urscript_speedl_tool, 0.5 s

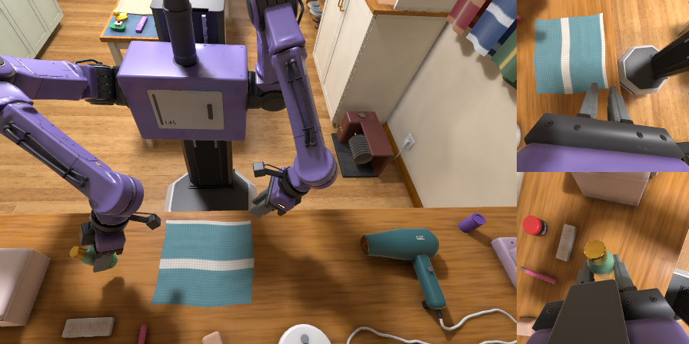R -321 652 203, -40 86 -30, -48 8 87, 37. L 38 625 329, -51 86 0, 21 12 97, 21. Base. Camera 740, 5 82 57, 100 -6 0

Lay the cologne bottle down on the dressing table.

speedl(in_tool([-0.127, -0.061, -0.036, -0.03, -0.67, 0.30]), a=5) # right
rq_move(255) # right
speedl(in_tool([-0.001, 0.018, 0.039, 0.11, 0.08, -0.31]), a=5) # left
rq_move(198) # left
set_base([0.000, 0.000, 0.000])
